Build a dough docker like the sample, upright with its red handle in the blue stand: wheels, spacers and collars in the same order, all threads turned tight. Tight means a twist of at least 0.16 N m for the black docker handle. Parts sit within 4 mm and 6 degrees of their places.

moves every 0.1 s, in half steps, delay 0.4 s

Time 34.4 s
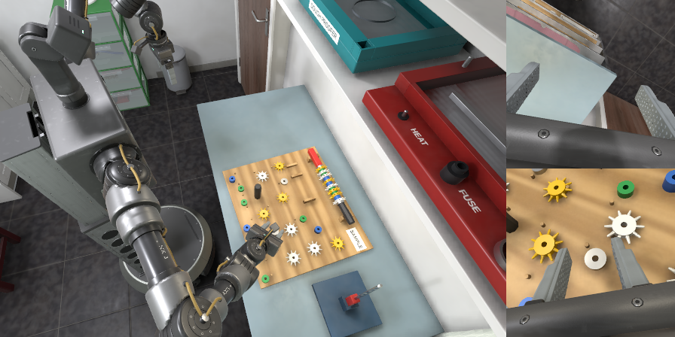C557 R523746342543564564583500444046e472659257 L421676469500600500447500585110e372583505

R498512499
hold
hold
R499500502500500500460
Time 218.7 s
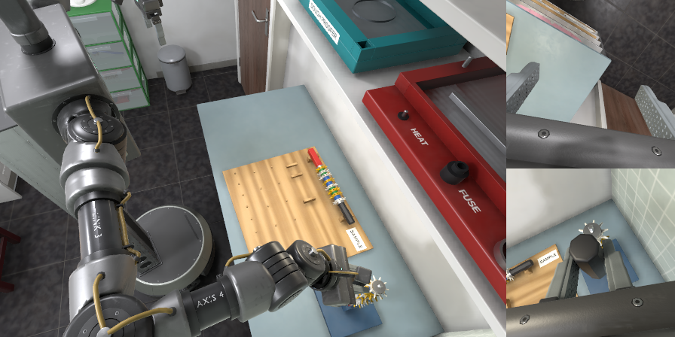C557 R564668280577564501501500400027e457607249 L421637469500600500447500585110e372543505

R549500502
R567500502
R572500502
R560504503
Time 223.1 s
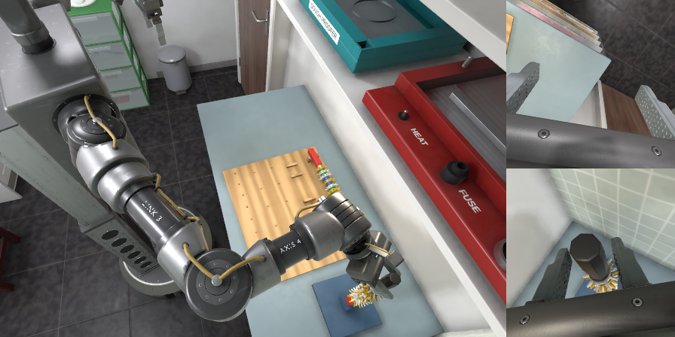C557 R582672278564564458445500417046e488621269 L422637469500600500447500585110e372543505

hold
hold
Re498510504
Re498518504
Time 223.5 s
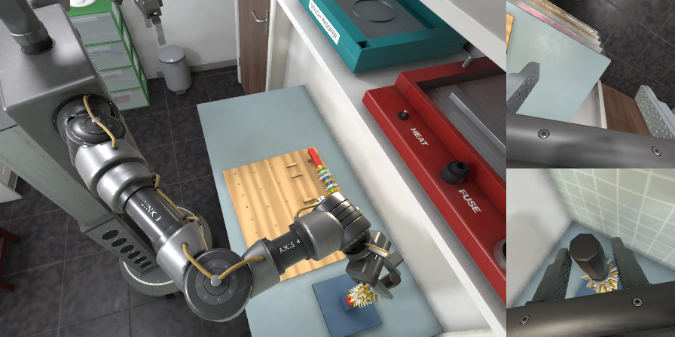C557 R582672278564564458445500417046e488621269 L422637470500600500447500585110e372543505

Re498524504
Re499524502 Le504496502
Re498524504
R500502500e497528505
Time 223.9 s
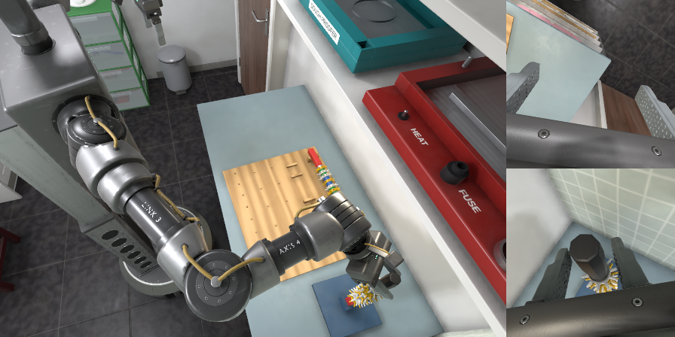C557 R582672278564564458445500417046e488621269 L421637469500600500447500585110e372543505

R500500500500500500500e498536508
R500500500e498538508
Re498544508
Re498550512
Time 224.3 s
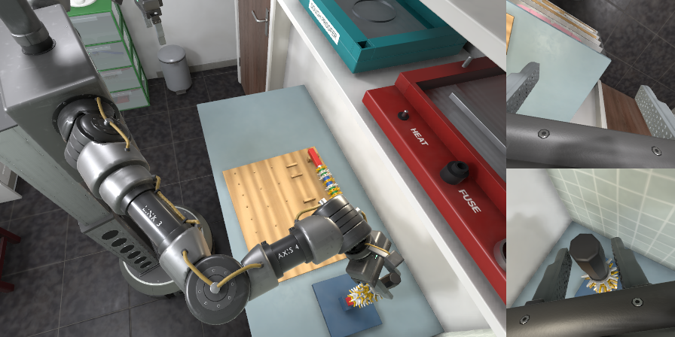C557 R582672278564564458445500417046e488626269 L421637469500600500447500585110e372543505

R500498500e499552518
Re499558522
Re499564527
Re500566534
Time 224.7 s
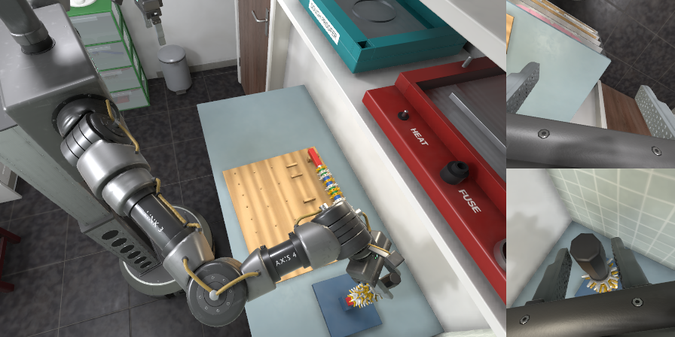C557 R582672278564564458445500417046e487637271 L421637469500600500447500585110e372543505

Re499566536
Re498562538
Re497558539
Re495554538
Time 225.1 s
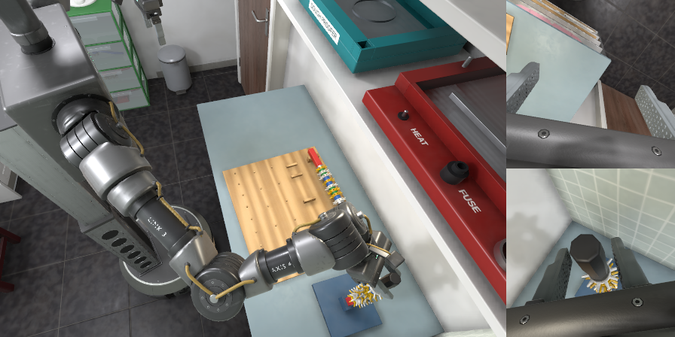C557 R582672278564565458445500417046e487646275 L421637469500600500447500585110e372543505

Re493548535
Re489542528
Re488536523
Re487534520
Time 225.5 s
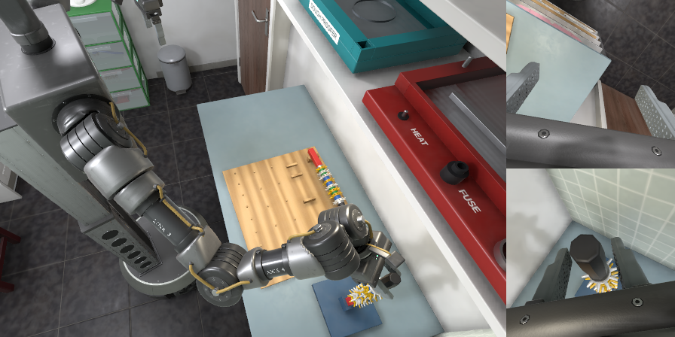C557 R582672278564565458445500416046e487662285 L421637469500600500447500585110e372543505

Re487530516
R498500499
hold
hold
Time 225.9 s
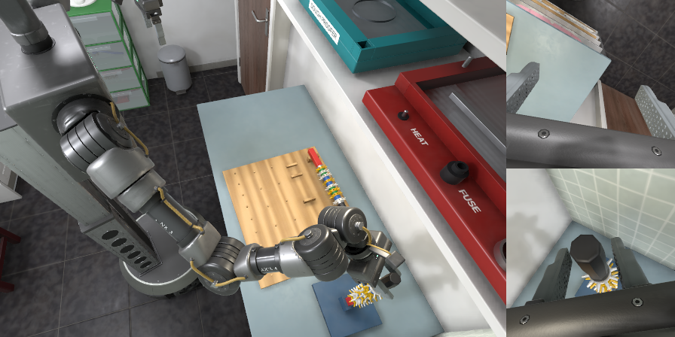C557 R582672278564565458445500417046e485670290 L421637469500600500447500585110e372543505

hold
R499504502504494514500
R499508502508486527500e544502574
R500512504511482533500e555488580
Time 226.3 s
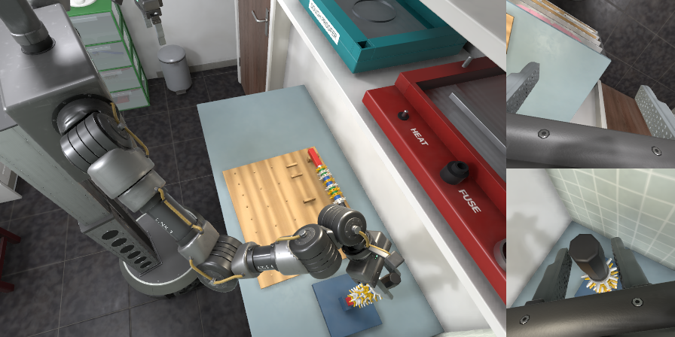C557 R582672278564564458445500417046e484672291 L421637469500600500447500585110e372543505

R499512506511480533500e554470563
R497510505510480533500e552456546
R495510504510480533500e546448529
R494510503511480533500e540444515
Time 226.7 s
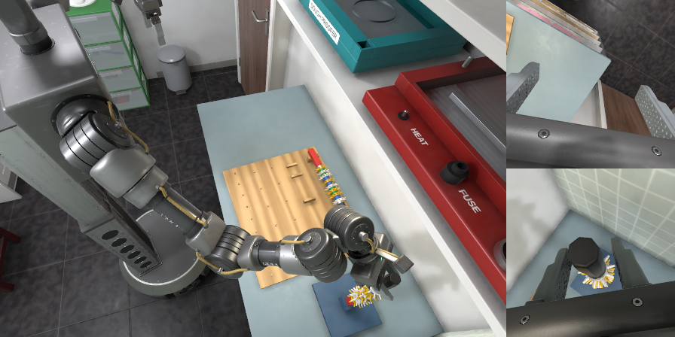C557 R582673278558573464450497413046e488672299 L421636469500600500447500585110e372543505

R495508502511482533500
R495508502511482533500
R496506503511482535491
R495506504510480533500
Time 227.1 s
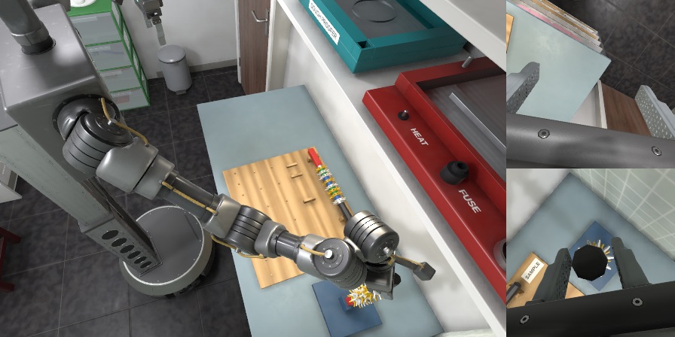C557 R581676279543587478465494407046e499664309 L422637469500600500447500585110e372543505

R495504502510480533500
R494504503511480533500e513400459
R493504501511482531500e512392465
R492504498507490517500
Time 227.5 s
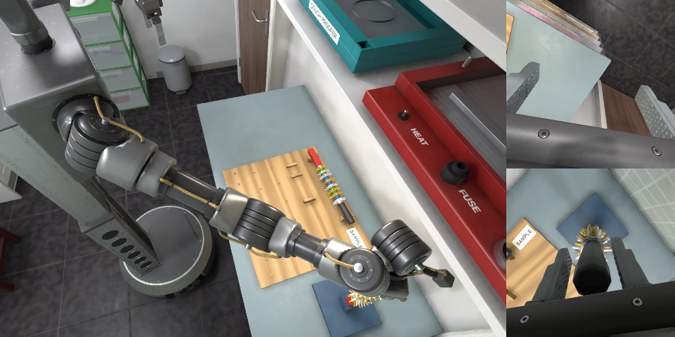C557 R580677280522597490479495402040e505651307 L422637469500600500447500585110e372543505

hold
R500500500500500500500
hold
hold
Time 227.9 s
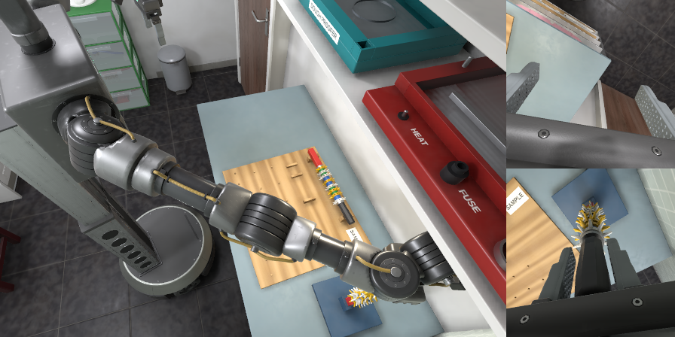C557 R579679280500600500493500400037e508629299 L421637469500600500447500585110e372543505

hold
R500498500500500500463
hold
hold
R499500502
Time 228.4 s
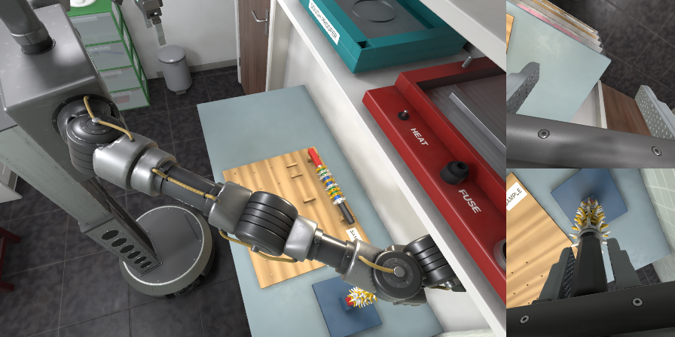C557 R579679280500600500493500400037e508629299 L422637469500600500447500585110e372543505

hold
hold
R500500500
Re501518507
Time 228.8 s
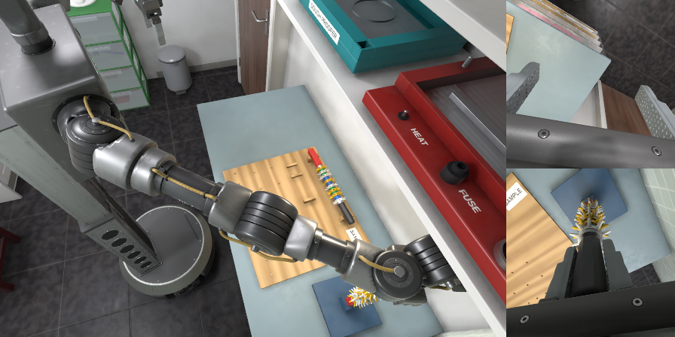C557 R579678280500600500493500400028e508629299 L421637469500600500447500585110e372543505

Re500532513
Re500536516
R499500502500520500500
R499500502500564500500
R500500500500600500500
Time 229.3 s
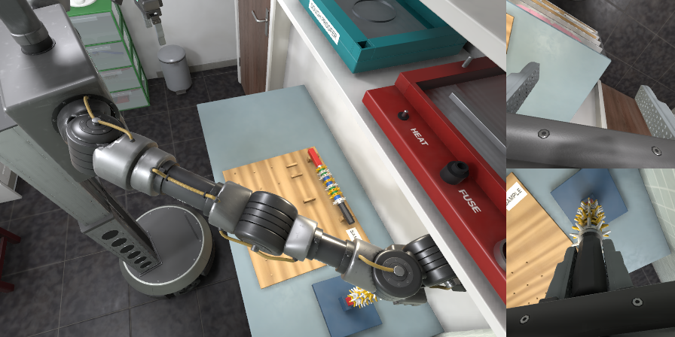C557 R579678280500600500493500400028e508632300 L421637469500600500447500585110e372543505

R500500500500612500500
R500500500501614498500
R499500502501614498500
R501500503500614500500
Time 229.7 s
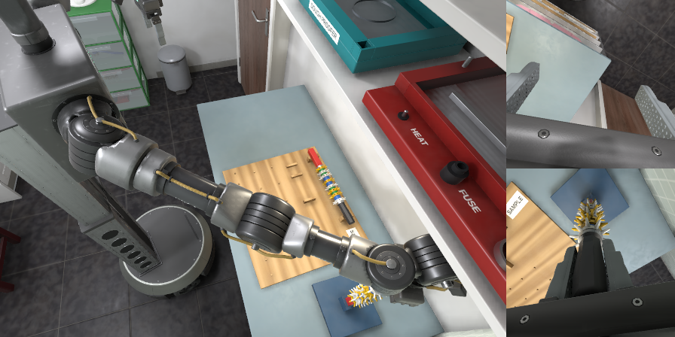C557 R579679280500600500465500406028e508637303 L421637469500600500447500585110e372543505

R502500501500612500500
R500500500501614498500
R500500500499612497500
R500500500498612499500
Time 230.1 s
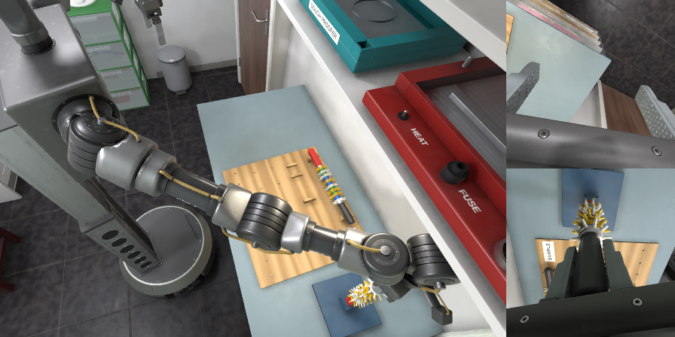C557 R579679280500600500412500453028e508641305 L421637469500600500447500585110e372543505

R502500501500614500500
R503500499501614498500
R500500500499614497500e510480507
R500500500498614499500
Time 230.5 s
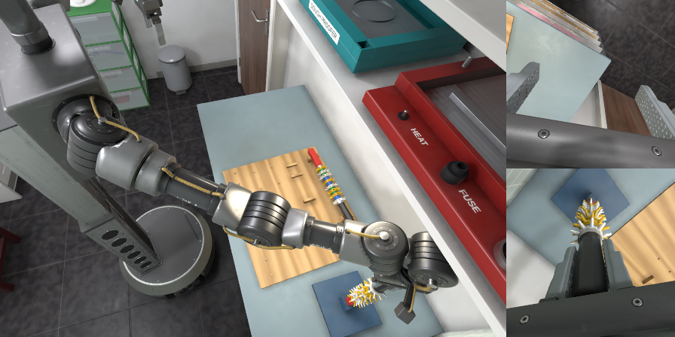C557 R579679280500600500409500542028e508642306 L421637469500600500447500585110e372543505

R502500501500614500500
R503502499500614500500e518438521
R500500500500612500500e518430521
R498500499500614500500
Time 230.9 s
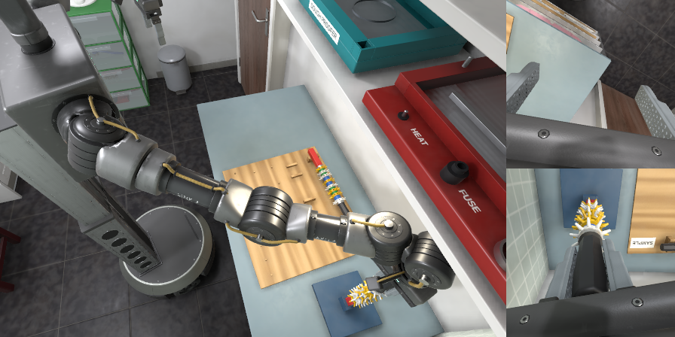C557 R579679280500600500459500591028e509639308 L421637469500600500447500585110e372543505

R500500500500612500500e504476505
R500500500500614500500
R500500500500614500500e502492501
R500500500500614500500e500500500
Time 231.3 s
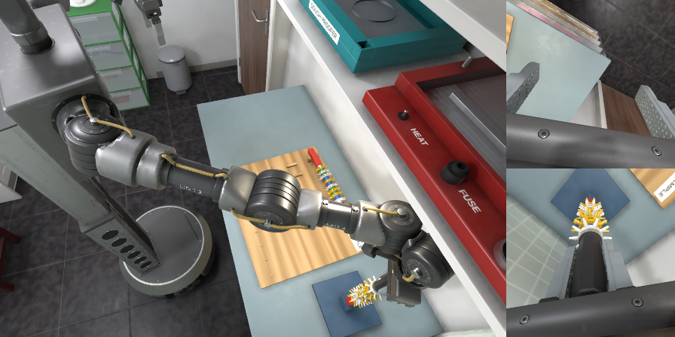C557 R579679280500600500548500588028e513626312 L421637470500600500447500585110e372543505

R500500500500616500500
R500500500500616500500e500496500
R500500500500614500500e498506499
R500500500501614498500
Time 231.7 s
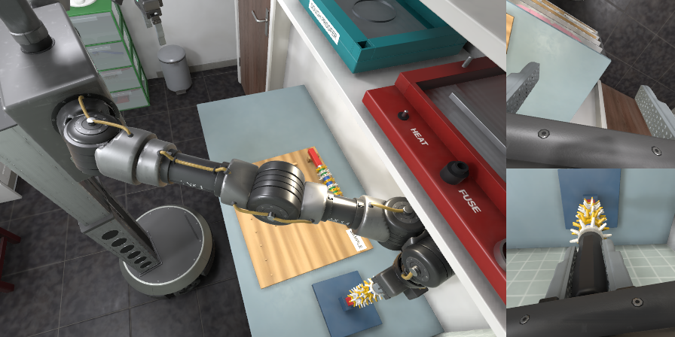C557 R579679280500600499594500535028e513623312 L421637469500600500447500585110e372543505

R500500500501616498500e500498500
R500500500500614500500
R502500501500614500500
R500500500501614498500e500502500
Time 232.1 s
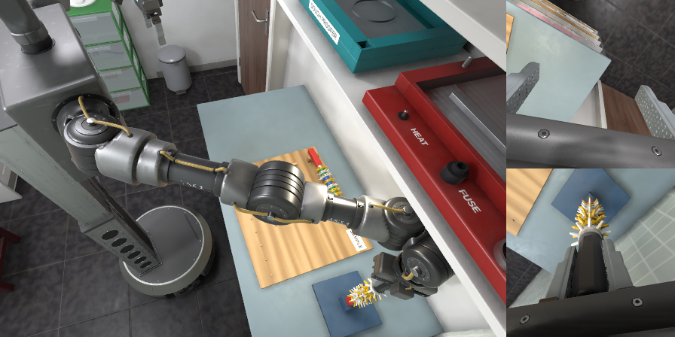C557 R579679280500600500584500446028e513623312 L421637469500600500447500585110e372543505

R500500500501614498500e498518499
R500500500500614500500
R500500500500614500500
R500500500500594500500
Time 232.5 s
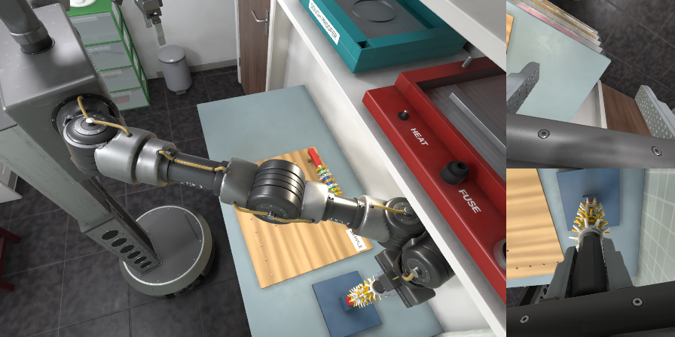C557 R579679280500600500518500402028e513622312 L421637469500600500447500585110e372543505

R500500500500552500500
hold
R500500500
hold
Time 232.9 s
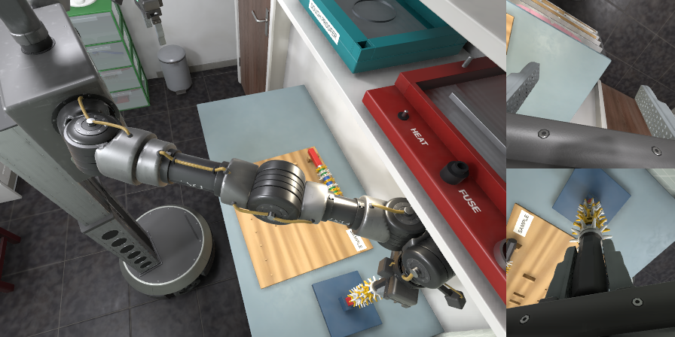C557 R579679280500600500449500414028e513622312 L421637469500600500447500585110e372543505

R500500500500500500510
hold
hold
hold
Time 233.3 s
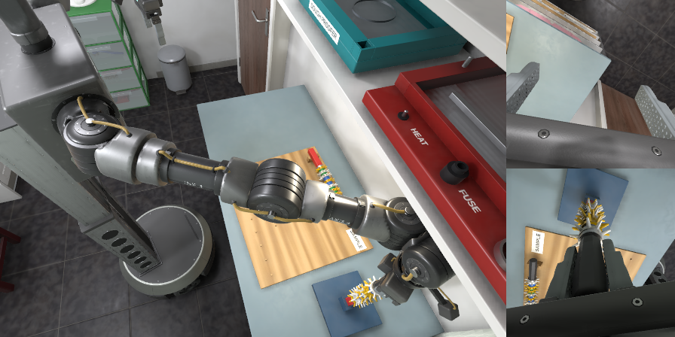C557 R579679280500600500431500428028e513621312 L421637469500600500447500585110e372543505

R500500500
Re498516499
Re497528496
Re495534497
R500500500500472500500e491546491
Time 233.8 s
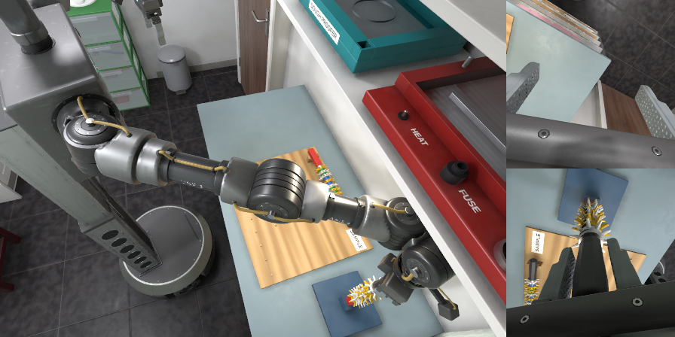C557 R579679280500600500431500428038e513621312 L421637469500600500447500585110e372543505

R500500500500430500500
R498500499500400500500
R498500499500392500500
R500500500500390500500
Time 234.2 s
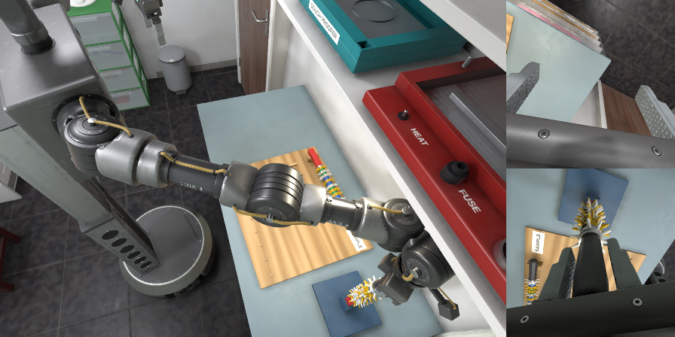C557 R579679280500600500432500426038e512628311 L421637469500600500447500585110e372543505

R499500502500390500500
R499500502500390500500
R500500500500390500500
R500498500502390501500
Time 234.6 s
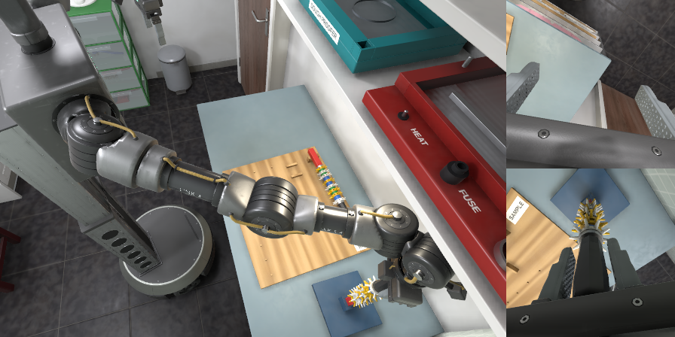C557 R579679280500600500486499401038e511634309 L421637469500600500447500585110e372543505

R498498499502390501500
R498500499500390500500
R500500500500390500500
R500500500500390500500
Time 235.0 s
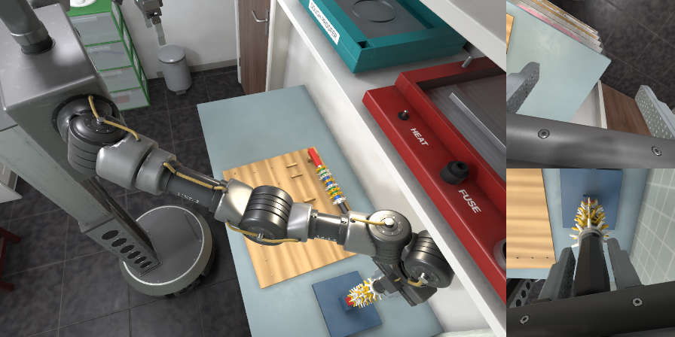C557 R579679280500600499568500427038e509640307 L421637469500600500447500585110e372543505

R500498500500390500500
R500498500500392500500
R500498500502390501500e502478488
R500500500502392501500
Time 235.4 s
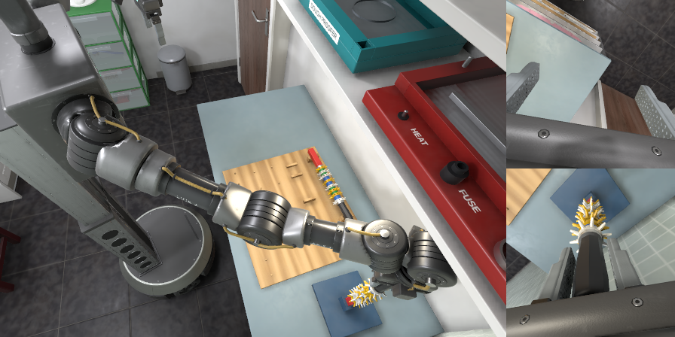C557 R579679280500600499599500488038e508642306 L421637469500600500447500585110e372543505

R499500502500392500500
R499500502500392500500
R500498500500390500500e501444473
R500498500500390500500
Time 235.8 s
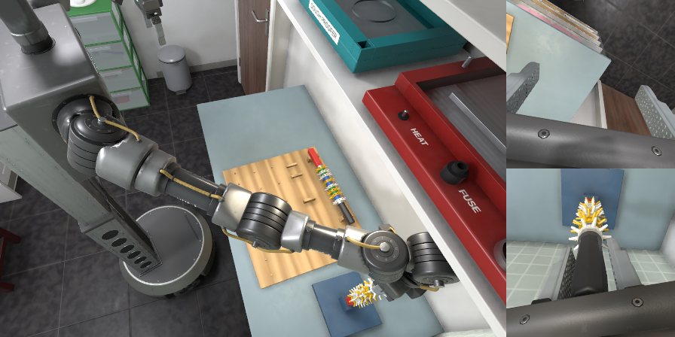C557 R579679280500600499571501570038e508639304 L421637469500600500447500585110e372543505

R498498499500390500500
R498500499500392500500
R498498499499390502500
R499498502499390502500
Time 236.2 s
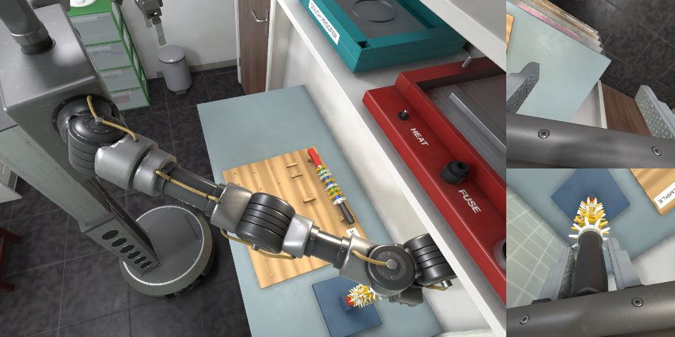C557 R579679280500600499500501600038e508630299 L422637469500600500447500585110e372543505

R502498501500390500500e501490498
R500500500500390500500
R500500500500390500500
R500498500500390500500
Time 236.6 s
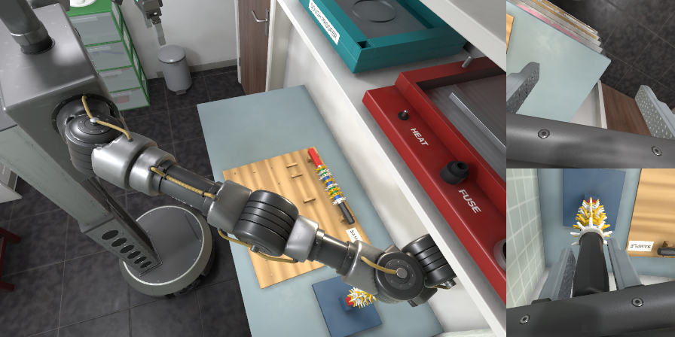C557 R579679280500600499429501570038e508624298 L421637469500600500447500585110e372543505

R500498500500388500500
R500498500500390500500
R499500502500388500500e497510501
R499500502500390500500
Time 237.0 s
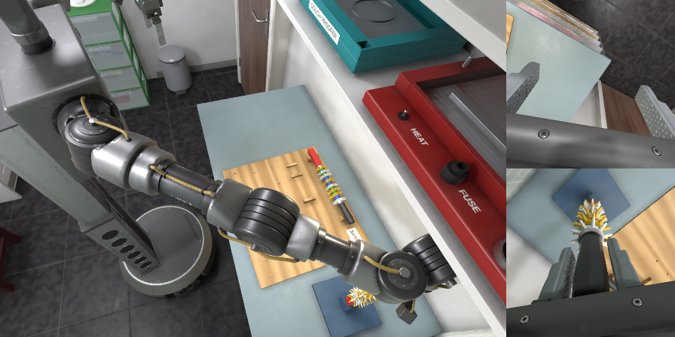C557 R579679280500600500400500499038e508622297 L421637469500600500447500585110e372543505

R500500500500388500500
R498500499498390499500
R500498500498390499500
R500498500500418500500
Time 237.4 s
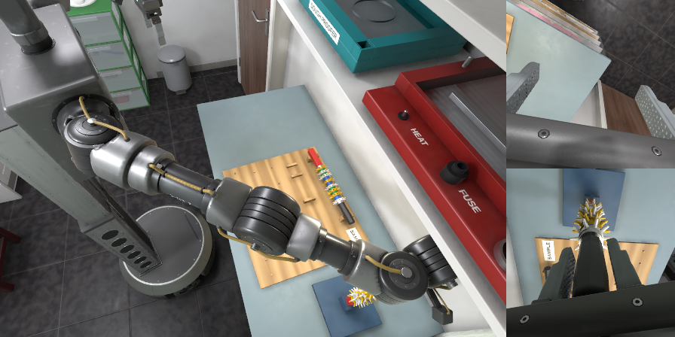C557 R579678280500600500431500428038e508623297 L421636469500600500447500585110e373543505

R500500500500460500500
R500500500500490500500
R500500500500498500462
hold
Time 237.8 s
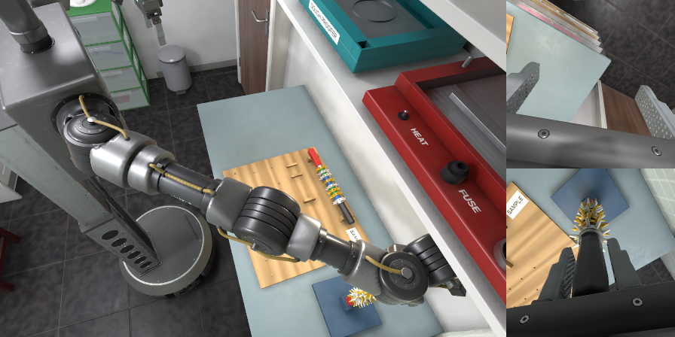C557 R579679280500600500493500400038e508621297 L421637469500600500447500585110e373543505

hold
hold
hold
hold
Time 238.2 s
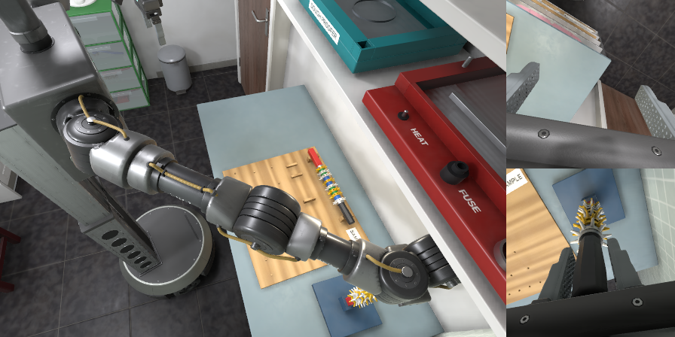C557 R579679280500600500511500401038e508621297 L421637469500600500447500585110e373543505

hold
hold
hold
R498498499
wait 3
R499498502e501516503
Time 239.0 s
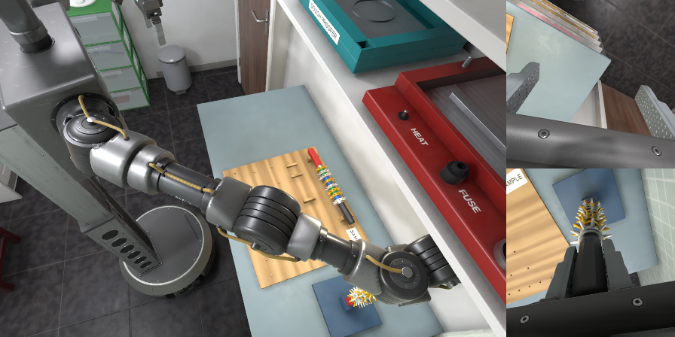C557 R579679280500600500511500401028e508621297 L421637469500600500447500585110e373543505

Re499536506
Re501540510
Re500544513
Re502544517
R497498501500510500500e499540515
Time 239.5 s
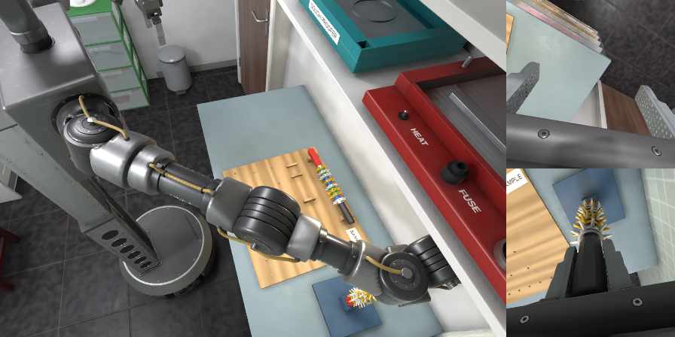C557 R579679280500600500511500401028e508624298 L421637469500600500447500585110e372543505

R497498501500550500500e500534516
R499498502500588500500
R500498500500608500500
R499498502500608500500
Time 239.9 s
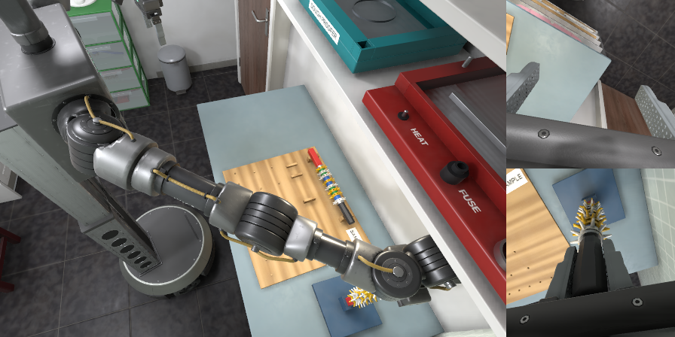C557 R579679280500600500511500401028e508633300 L422637469500600500447500585110e372543505

R497498501500608500500
R499498502500610500500
R499498502500610500500
R499498502500610500500
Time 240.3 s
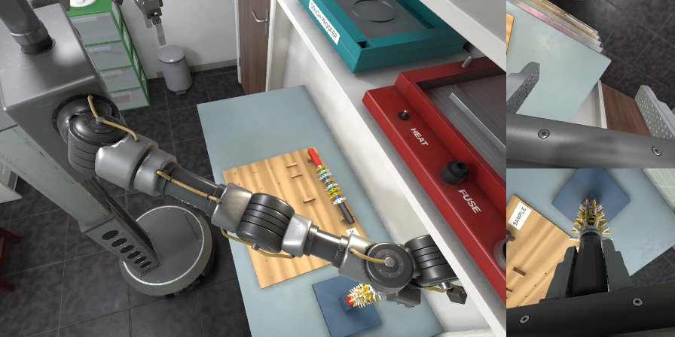C557 R579679280500600500451500413028e508639304 L422637469500600500447500585110e372543505

R499498502501610498500
R499498502501610498500
R500498500500610500500
R500498500500610500500
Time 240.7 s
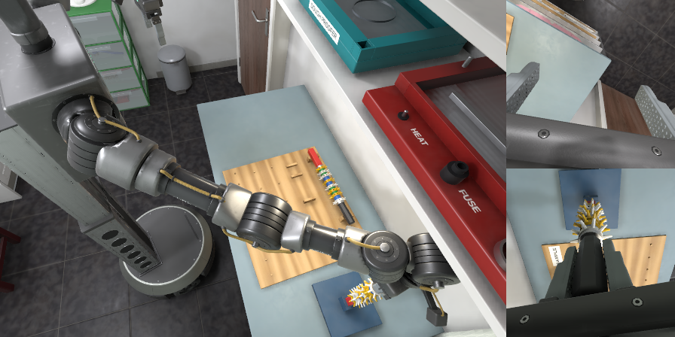C557 R579679280500600500404500474028e508642305 L422637469500600500447500585110e372543505

R500498500501610498500e508484507
R500498500500608500500
R500498500500610500500
R500498500498610499500
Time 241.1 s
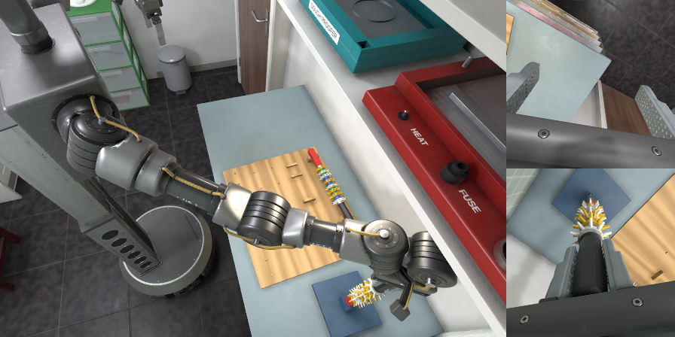C557 R579679280500600500414500551028e508641307 L422637469500600500447500585110e372543505

R499498502500610500500e512464516
R500498500500608500500e517440518
R500498500500608500500
R499498502500608500500
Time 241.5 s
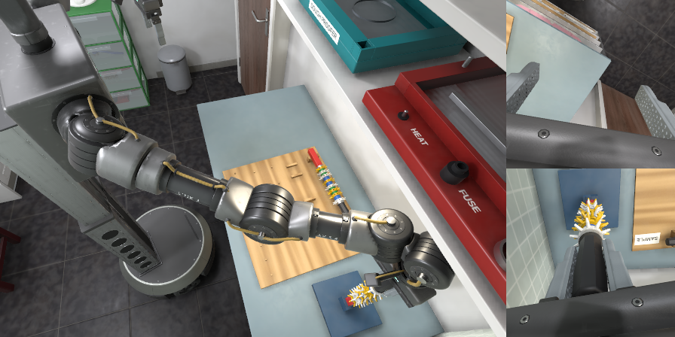C557 R579679280500600500466500594028e510637308 L421637469500600500447500585110e372543505

R500498500500610500500
R500498500500612500500
R500498500500612500500e499494502
R499498502500610500500
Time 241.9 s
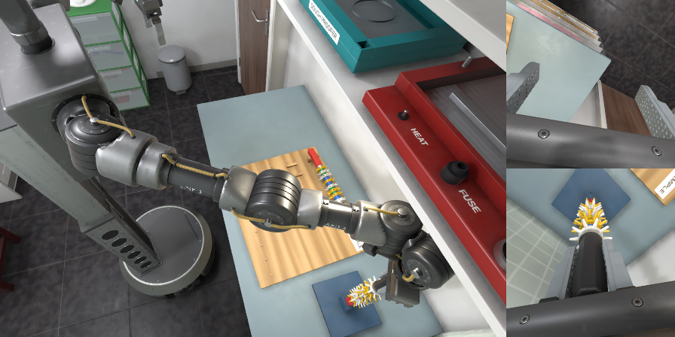C557 R579679280500600500552500586028e513626312 L421637470500600500447500585110e372543505

R500498500500610500500
R497498501498612499500e502504501
R497498501498612499500
R500498500500610500500
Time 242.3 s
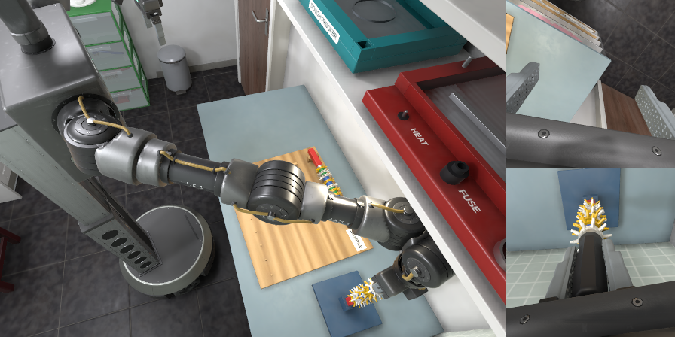C557 R579679280499600500597501523028e513623312 L422637469500600500447500585110e373543505

R500498500501610498500e500506496
R500498500501610498500
R500498500500612500500
R500498500500612500500e498506499
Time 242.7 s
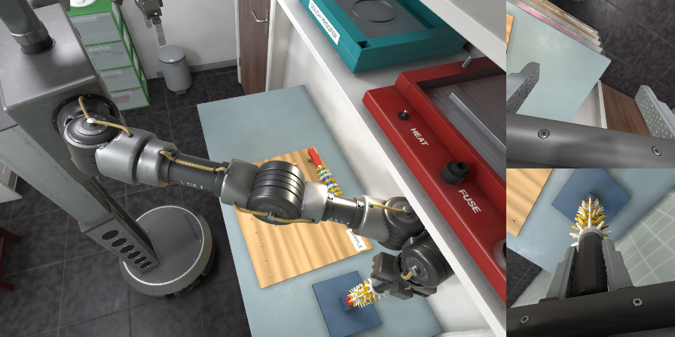C557 R579679280500600500589500455028e513623312 L422637469500600500447500585110e372543505

R500498500498612499500
R500498500498610499500
R500498500498610499500e501494503
R500498500498602499500e500512500
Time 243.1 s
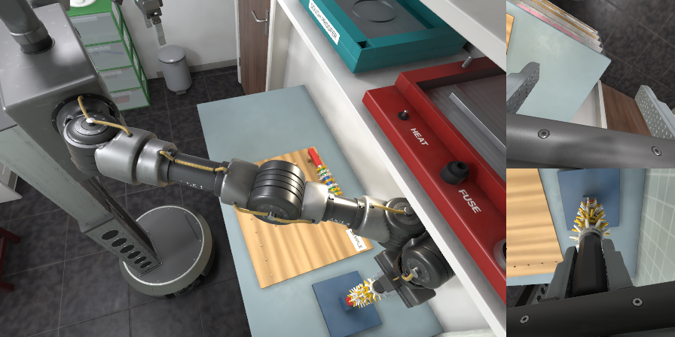C557 R579679280499600500531500405028e513622312 L422637469500600500447500585110e372543505

R500498500500562500500
R498498499500524500500
hold
hold
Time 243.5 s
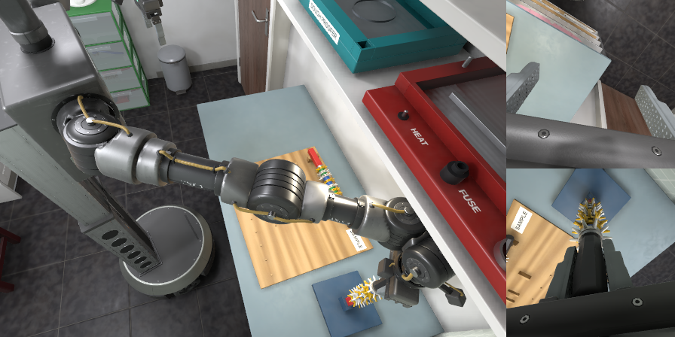C557 R579679280500600500445500416028e513623312 L422637469500600500447500585110e372543505

R499498502
hold
hold
hold
